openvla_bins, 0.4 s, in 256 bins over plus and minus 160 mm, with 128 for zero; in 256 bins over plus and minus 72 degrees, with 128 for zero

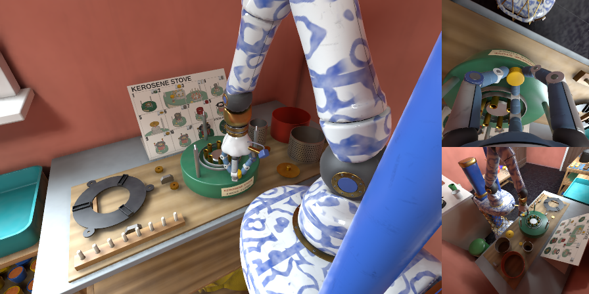R 49 80 730, 3 82 58, -94 21 -25, 27, tips 0 -21 146, 19 11 145, -18 10 146. Base. Camera 1366, -3 -81 -58

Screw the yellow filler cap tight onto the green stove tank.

128 128 127 130 179 164 21 128 129 127 128 128 128 129 127 127 128 128 128
